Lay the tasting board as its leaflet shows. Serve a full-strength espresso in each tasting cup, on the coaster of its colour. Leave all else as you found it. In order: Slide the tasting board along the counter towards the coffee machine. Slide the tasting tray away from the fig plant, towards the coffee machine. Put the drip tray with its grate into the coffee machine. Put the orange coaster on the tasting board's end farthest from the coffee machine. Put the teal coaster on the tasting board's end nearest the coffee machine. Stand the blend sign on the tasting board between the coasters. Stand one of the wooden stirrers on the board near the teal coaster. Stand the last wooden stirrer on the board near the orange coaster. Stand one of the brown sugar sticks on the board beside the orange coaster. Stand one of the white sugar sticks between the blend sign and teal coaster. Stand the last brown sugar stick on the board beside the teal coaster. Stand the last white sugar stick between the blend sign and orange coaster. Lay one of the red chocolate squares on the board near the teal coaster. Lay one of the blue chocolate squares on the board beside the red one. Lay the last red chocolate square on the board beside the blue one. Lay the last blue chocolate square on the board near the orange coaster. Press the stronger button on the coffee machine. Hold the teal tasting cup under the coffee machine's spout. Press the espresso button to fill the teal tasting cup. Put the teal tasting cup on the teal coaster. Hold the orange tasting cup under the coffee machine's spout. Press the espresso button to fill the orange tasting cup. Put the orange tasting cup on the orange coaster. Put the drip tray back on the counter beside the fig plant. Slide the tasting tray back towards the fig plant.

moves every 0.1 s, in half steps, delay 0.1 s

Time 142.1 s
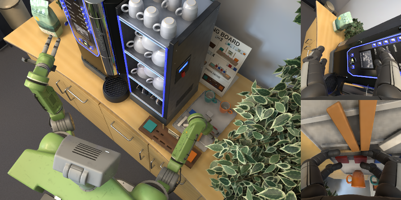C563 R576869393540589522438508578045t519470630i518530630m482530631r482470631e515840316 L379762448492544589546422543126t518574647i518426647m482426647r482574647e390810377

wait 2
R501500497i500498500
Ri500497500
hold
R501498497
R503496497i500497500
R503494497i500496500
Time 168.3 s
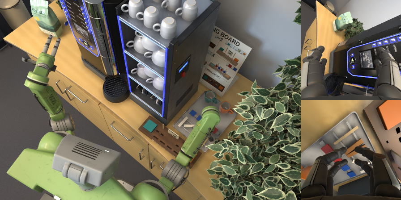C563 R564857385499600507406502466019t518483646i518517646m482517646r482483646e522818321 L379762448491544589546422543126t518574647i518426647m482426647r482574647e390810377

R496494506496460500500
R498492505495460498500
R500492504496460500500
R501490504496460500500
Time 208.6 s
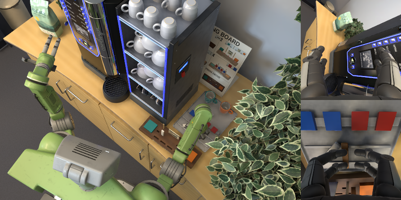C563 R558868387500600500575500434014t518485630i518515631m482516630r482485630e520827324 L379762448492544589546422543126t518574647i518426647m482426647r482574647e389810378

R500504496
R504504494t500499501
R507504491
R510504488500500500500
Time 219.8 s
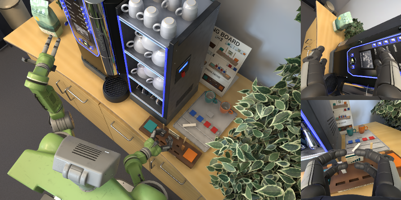C563 R519843373568534565564516425015t518484631i518515631m482515631r482485631e499853267 L379762448492544589546422543126t518574647i518426647m482426647r482574647e389810379

R553480510486516531500
R554486525487516533500
R555490539485516533500
R556492547484516532500
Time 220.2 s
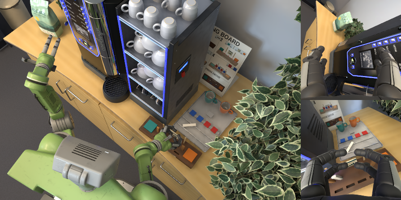C563 R531840377564557552550521416015t518484631i518515631m482515631r482485631e494850286 L379762448492544589546422543126t518574647i518426647m482426647r482574647e389810379

R558494551486514531500
R558496551487514533500
R557496549487514533500
R554500546487514533500
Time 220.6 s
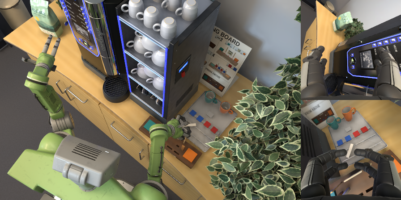C563 R544840389550578537533521408015t518484631i518515631m482515631r482485631e500841309 L379762448492544589546422543126t518574647i518426647m482426647r482574647e389810379

R548510542487516533500
R539520535486516531500
R528536524488514530500
R520550514488514530500
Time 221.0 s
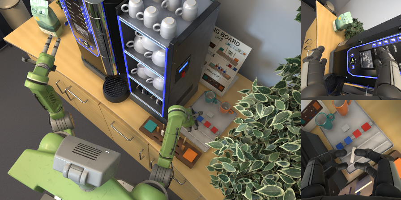C563 R552845397533591523518518403015t518484631i518515631m482515631r482485631e510831323 L379762448492544589546422543126t518574647i518426647m482426647r482574647e389810379

R511558507488514530500
R505556502488512526500
R502548499493508520500
R501536497495506515500
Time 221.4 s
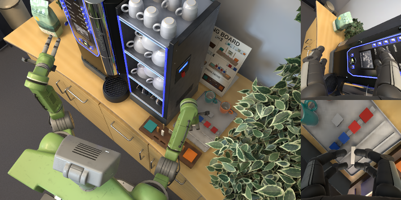C563 R553856398518598513507511401015t518484631i518515631m482515631r482485631e515830327 L379762448492544589546422543126t518574647i518426647m482426647r482574647e389810379

R500518496497504510500
hold
hold
R499514496
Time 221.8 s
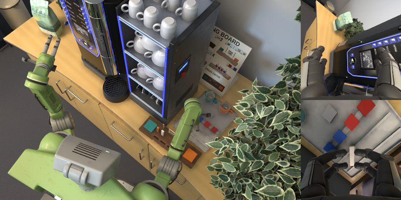C563 R553860398512599510504510401015t518484631i518515631m482515631r482485631e516830328 L379762448492544589546422543126t518574647i518426647m482426647r482574647e389810379

R499530496502502499500
R499536496
R499532498500502500500
R500526500
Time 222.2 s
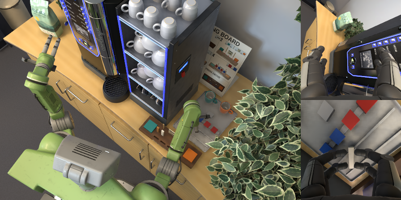C563 R553867398513599510503510401015t518484631i518515631m482515631r482485631e515834326 L379762448492544589546422543126t518574647i518426647m482426647r482574647e389810379

R502518499
R502510499
hold
hold
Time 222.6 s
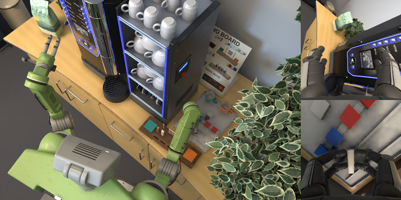C563 R553869398513599510503510401015t518484631i518515631m482515631r482485631e515835326 L379762448492544589546422543126t518574647i518426647m482426647r482574647e389810379

hold
Rt500504500i500497500m500498500r500502500
Rt500506500i500495500m500495500r500505500
Ri500495500
Rt500502498i500495497m500496498r500504498
R500498496t500503496i500494495m500495496r500505496
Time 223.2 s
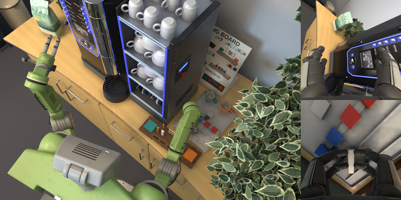C563 R553869398513599511503510401011t518487632i518514632m482514632r482486631e515835326 L379762448492544589546422543126t518574647i518426647m482426647r482574647e389810379

R500486496502500499500i500494496
R500470496503500497500t500503498
R495462491505498490500t500504498m500495497r500505497
R489464483508494482500i500493497m500494497r500506497
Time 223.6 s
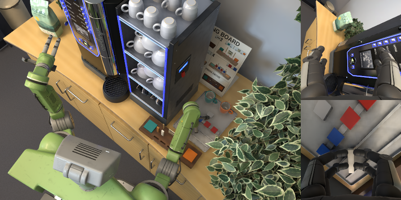C563 R553864398516598513504512401011t518487630i518513630m482513630r482487630e514834325 L379762448491544589546422543126t518574647i518426647m482426647r482574647e389810379

R487462477514492475500
R485456476517492472500t500505497i500492496m500492496r500508496
R484454474517492470500t500506497i500491495m500491495r500509495
R484454474516492468500
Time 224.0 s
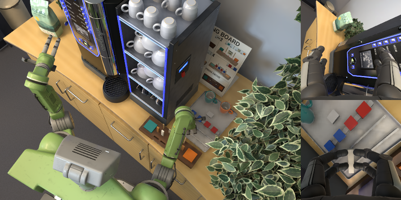C563 R550856394532592524512521403011t518487630i518513631m482513630r482487630e507840316 L379762448491544589546422543126t518574647i518426647m482426647r482574647e389810379

R486454473516492468500t500507496i500489494m500490494r500510494
R486454473518492468500
R484456474518492468500t500508495i500488493m500488493r500512493
R483458472518492468500i500487492m500487493r500513493
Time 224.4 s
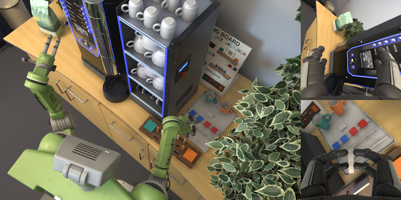C563 R547845388552576539526530408010t518487630i518513630m482513630r482487630e500845305 L379762448492544589546422543126t518574647i518426647m482426647r482574647e389810379

R482464468518492468500
R481472467518490468500t500510495i500485492m500486492r500514492
R478480463518490468500t500510494i500485491m500485491r500515491
R476488458518492468500t500511493i500484490r500516490
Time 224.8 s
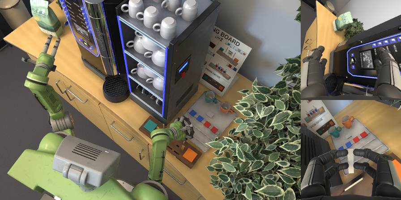C563 R543837382565555552540534415010t518487631i518513631m482513630r482487630e495851290 L379762448492544589546422543126t518574647i518426647m482426647r482574647e389810379

R474496454518492468500i500483489m500484490
R474502452518492468500t500512492m500483489r500517489
R471506451518492468500i500482488m500482489r500518489
R472508453520490467500
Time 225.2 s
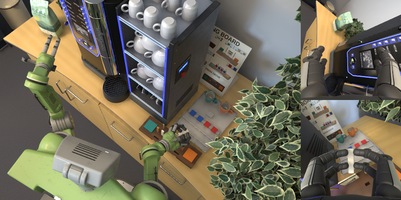C563 R538836374571535561551534421010t518487631i518513631m482513630r482487630e495854266 L379762448492544589546422543126t518574647i518426647m482426647r482574647e389810379

R478514457519490465500t501513491i500480487m500481488r500519487
R482522464517492466500
R486532473518492468500t500514490i500479485m500479486r500521486
R489542483520492467500
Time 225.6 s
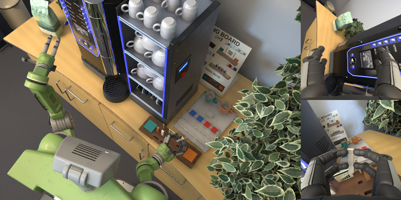C563 R533838366572508569564530429010t519487631i518513631m482513630r482487630e501851247 L379762448492544589546422543126t518574647i518426647m482426647r482574647e389810379

R496548489518492470500t499515490i500478485m500478486r500522485
R499548496515492473500t500515489i500477484m500478485r500523484
R499544498511494479500
R499538498507496485500
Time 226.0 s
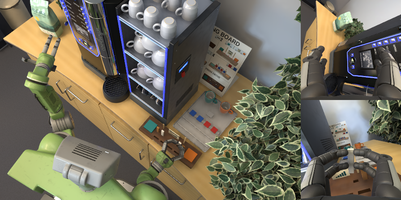C563 R531848364567483573574523437010t518487631i518513631m482513630r482487630e500851243 L379762448492544589546422543126t518574647i518426647m482426647r482574647e389810379

R501526497504496492500
hold
hold
hold
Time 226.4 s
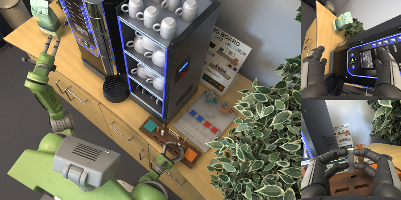C563 R531851364565479574576521439010t518487631i518513631m482513630r482487630e499851243 L379762448492544589546422543126t518574647i518426647m482426647r482574647e389810379

R502508499499502498500
R504516499
R502516499
R501512497
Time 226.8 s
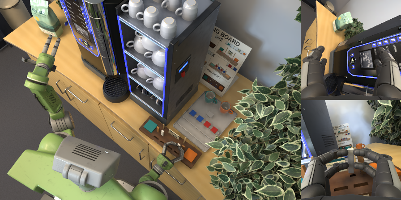C563 R532853364565479573576520438010t518487631i518513631m482513630r482487630e498851243 L379762448492544589546422543126t518574647i518426647m482426647r482574647e389810379

R502508493
R503504490497500499500
R500500496490500497500
R501500502480498497500
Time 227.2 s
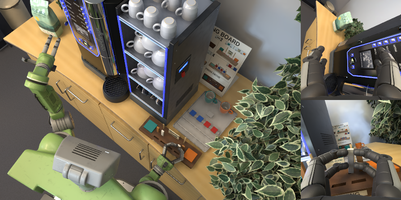C563 R532855364565480573576518438010t518487631i518513631m482513630r482487630e498851242 L379762448492544589546422543126t518574647i518426647m482426647r482574647e389810379

R500500506476498498500
R501500508476498498500
R499502509476498498500t500516489i500476483m500477484r500523483
R499502509478498498500
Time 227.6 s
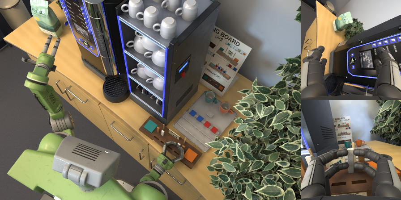C563 R532855366564491577577507437010t518487631i518513631m482513630r482487630e497850242 L379762448492544589546422543126t518574647i518426647m482426647r482574647e389810379

R498504507484498497500
R499506503491500499500
R500504500496500500500
hold
